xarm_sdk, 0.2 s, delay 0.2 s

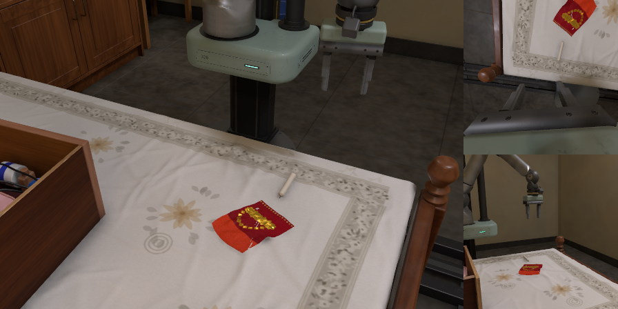R 332 396 234, 0 0 -100, 24 -97 0, 62. Camera 1126 554 638, -72 -37 -59, -45 89 -1
arm.set_servo_cartesian([332.3, 395.6, 234.1, 179.9, 0.2, 13.8])
arm.set_gripper_position(480)

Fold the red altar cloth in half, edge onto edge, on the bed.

arm.set_servo_cartesian([408.0, 358.3, 189.4, 179.9, -0.2, 27.0])
arm.set_gripper_position(272)
